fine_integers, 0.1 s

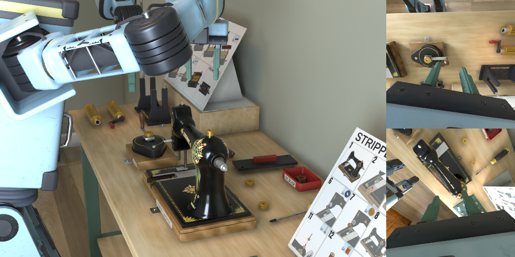R 386 -259 351, -1 0 -100, 90 -43 0, 50. L 322 197 202, 0 0 -100, 23 97 0, 44. Base. Camera -41 -1455 696, 30 89 -35, 95 -32 0
38583,-25909,35058,-26517,-16795,71,5048,32175,19677,20216,3704,31168,48,4439,0,0,0

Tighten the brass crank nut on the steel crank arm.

38558,-25904,35029,-26522,-16801,80,5048,31111,23941,22257,-1230,31343,122,4439,2,-15,0
